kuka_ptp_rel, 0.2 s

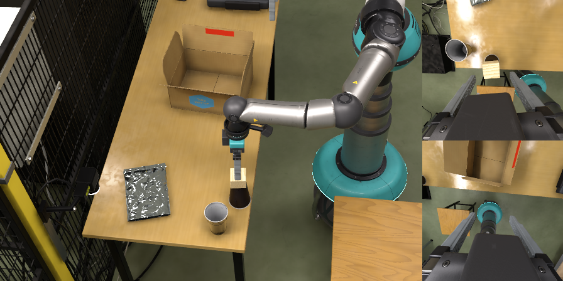R joints 113 22 -82 100 -65 102 -98, 337 -11 363, 0 0 -100, 0 -100 0, 80. L joints 104 75 -107 81 93 -85 12, 396 460 178, 3 1 -100, 13 -99 -1, 80. Torso joints 224. Camera 194 1522 1603, 16 -62 -77, -98 -15 -8

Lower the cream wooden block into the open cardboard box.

R: PTP_REL {A1 0.01, A2 0.04, A3 0.01, A4 0.07, A5 0.02, A6 -0.01, A7 0.03}
L: PTP_REL {A1 -3.63, A2 -0.29, A3 -0.65, A4 -0.55, A5 -0.09, A6 4.19, A7 -0.21}
L: GRIP(66.0)
